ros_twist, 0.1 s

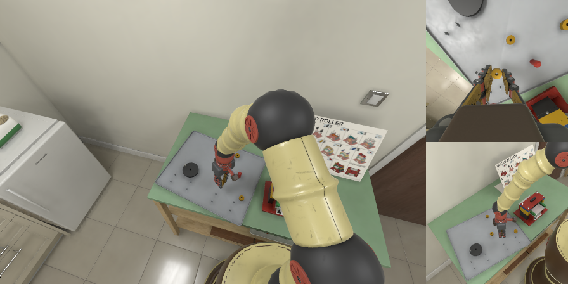R 488 116 101, 0 1 -100, 53 -85 -1, 25. Base. Camera 54 189 974, 61 -4 -79, -6 -100 0

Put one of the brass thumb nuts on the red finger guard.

twist: {linear: {x: -0.014, y: -0.087, z: 0.037}, angular: {x: 0.01, y: 0.01, z: 0.70}}
gripper: {position: 0.001}
cmd_vel: {linear: {x: 0.000, y: 0.000}, angular: {z: 0.00}}
